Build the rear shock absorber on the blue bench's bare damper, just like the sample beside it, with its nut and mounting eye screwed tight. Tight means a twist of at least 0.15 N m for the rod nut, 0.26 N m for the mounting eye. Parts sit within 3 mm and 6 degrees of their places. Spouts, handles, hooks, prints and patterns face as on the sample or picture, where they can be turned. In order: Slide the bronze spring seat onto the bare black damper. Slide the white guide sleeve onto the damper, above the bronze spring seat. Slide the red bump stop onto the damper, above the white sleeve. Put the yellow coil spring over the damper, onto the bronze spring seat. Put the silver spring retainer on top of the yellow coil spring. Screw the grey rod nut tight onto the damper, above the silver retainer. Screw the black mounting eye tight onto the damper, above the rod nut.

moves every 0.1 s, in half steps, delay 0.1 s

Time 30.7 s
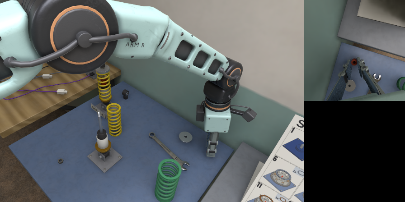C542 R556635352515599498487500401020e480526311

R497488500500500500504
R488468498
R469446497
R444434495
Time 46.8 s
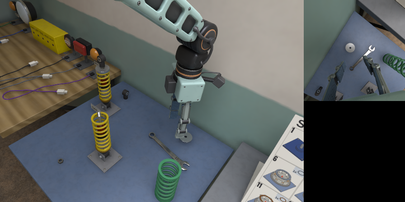C542 R530620361499600499518499402066e470506311

R547540519
R524520509
R507506504
hold
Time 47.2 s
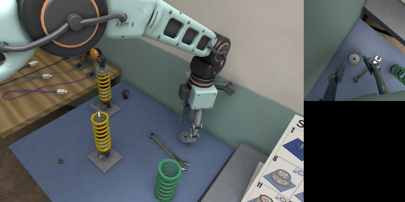C542 R539627364499600499518499402066e477522314

hold
R500522500
R500542500
R500546500
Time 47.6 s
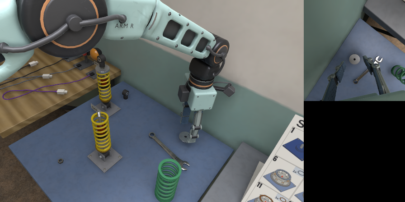C542 R539630364499600500518500402066e477523314

R500530500
R500514500
R500506500
hold
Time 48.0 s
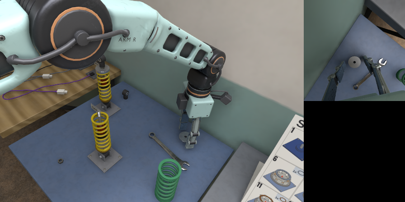C542 R539635364500600500518500402066e478527315

hold
R500500500500500500471
hold
hold
hold
